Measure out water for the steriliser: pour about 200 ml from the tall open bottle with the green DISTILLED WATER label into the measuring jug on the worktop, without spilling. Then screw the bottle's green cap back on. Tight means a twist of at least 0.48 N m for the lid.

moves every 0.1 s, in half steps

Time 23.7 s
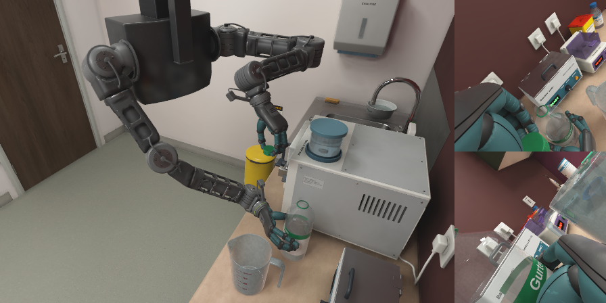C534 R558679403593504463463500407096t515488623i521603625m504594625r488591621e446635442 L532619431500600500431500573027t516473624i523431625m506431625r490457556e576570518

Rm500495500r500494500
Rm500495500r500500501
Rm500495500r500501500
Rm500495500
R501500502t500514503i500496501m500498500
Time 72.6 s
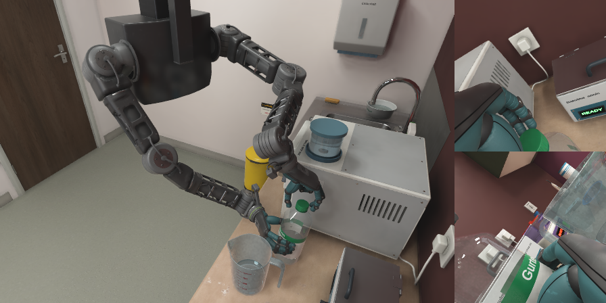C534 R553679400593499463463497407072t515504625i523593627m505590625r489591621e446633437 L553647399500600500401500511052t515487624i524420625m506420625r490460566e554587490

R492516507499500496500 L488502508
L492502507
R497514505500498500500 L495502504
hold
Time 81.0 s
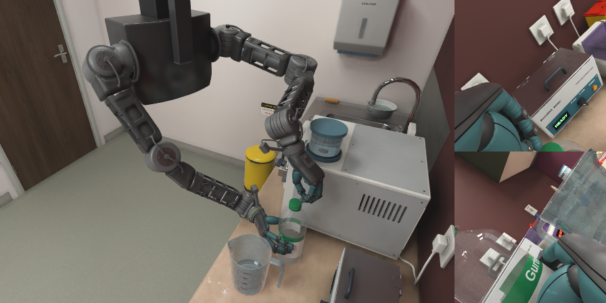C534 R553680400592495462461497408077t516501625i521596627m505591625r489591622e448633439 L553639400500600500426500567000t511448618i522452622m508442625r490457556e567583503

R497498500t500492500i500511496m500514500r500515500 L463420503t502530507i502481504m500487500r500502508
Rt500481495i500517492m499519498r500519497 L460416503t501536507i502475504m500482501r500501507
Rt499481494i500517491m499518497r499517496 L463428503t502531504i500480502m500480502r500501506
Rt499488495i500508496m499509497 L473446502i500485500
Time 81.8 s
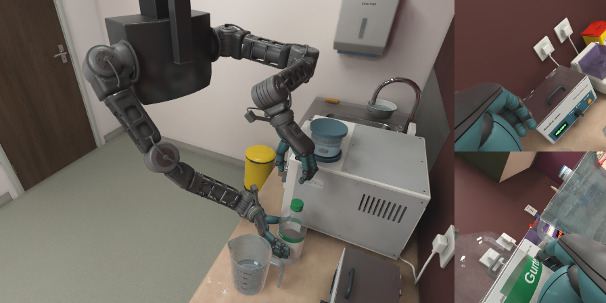C534 R552679400592496461461497408096t515482620i521612621m504613622r488613618e446633438 L544619401500600500426500567052t515487624i524420625m506420626r490460566e566574501

R500434497505496506500
R497412497507496508500e442496431
R488406505507496508500e443492435
R471410512505496506500e440494446
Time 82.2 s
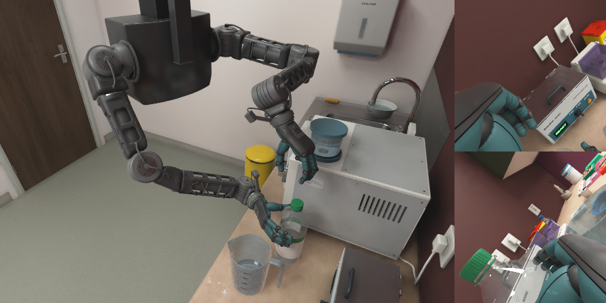C534 R551663400593503464464499407096t515482620i521612621m504613622r488613618e435633425 L544619401500600500426500567052t515487624i524420625m506420626r490460566e566574501

R453422519e435498459
R442432524e437500467
R446444523
R458458518
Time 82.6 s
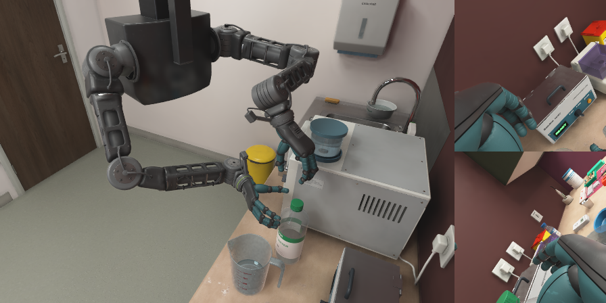C534 R542650404593505465465500406096t515482620i521612621m504613622r488613618e422633418 L544619401500600500426500567052t515487624i524420625m506420626r490460566e566574501

R475474511
R490490506
R498498501
hold
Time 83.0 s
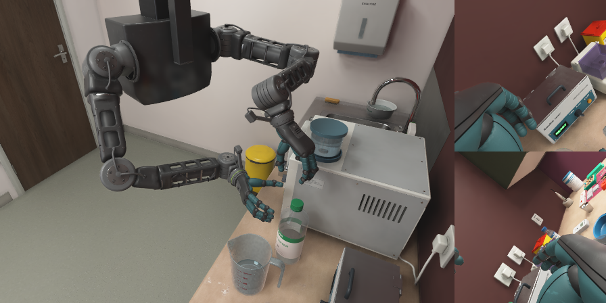C534 R537646406593504465465500406096t515482620i521612621m504613622r488613618e419633417 L544619401500600500426500567052t515487624i524420625m506420626r490460566e566574501

hold
hold
hold
L499500498
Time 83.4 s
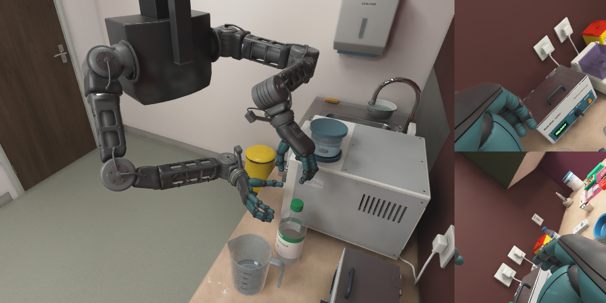C534 R537646406593504465465500406096t515482620i521612621m504613622r488613618e419633417 L544619401500600500426500567052t515487624i524420625m506420626r490460566e566574501

hold
hold
hold
hold
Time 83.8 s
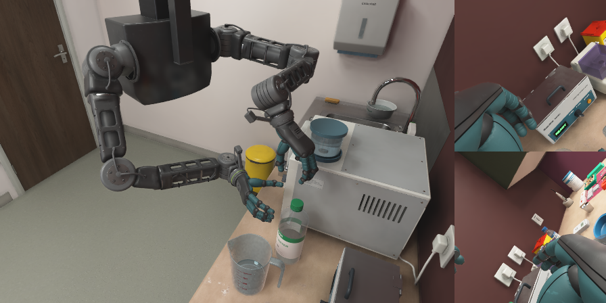C534 R537646406593504465465500406096t515482620i521612621m504613622r488613618e419633417 L544619401500600500426500567052t515487624i524420625m506420626r490460566e566574500

hold
hold
hold
hold
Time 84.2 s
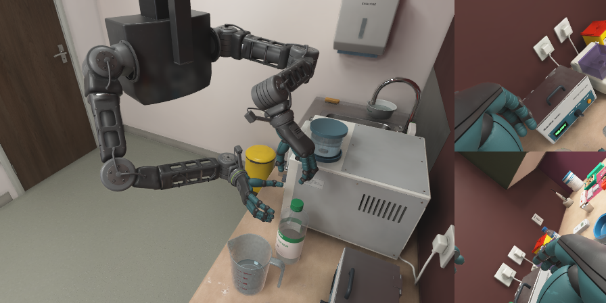C534 R537646406593504465465500406096t515482620i521612621m504613622r488613618e419633417 L544619401500600500426500567052t515487624i524420625m506420626r490460566e566574500

hold
hold
hold
hold
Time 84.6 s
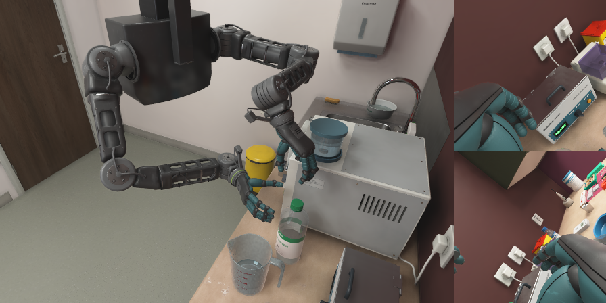C534 R537646406593504465465500406096t515482620i521612621m504613622r488613618e419633417 L544619401500600500426500567052t515487624i524420625m506420626r490460566e566574500

hold
hold
hold
hold
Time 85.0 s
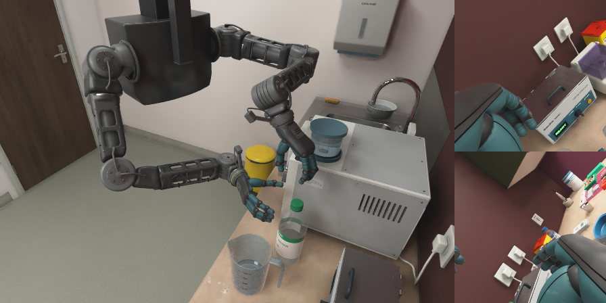C534 R537646406593504465465500406096t515482620i521612621m504613622r488613618e419633417 L544619401500600500426500567052t515487624i524420625m506420626r490460566e566574500

done
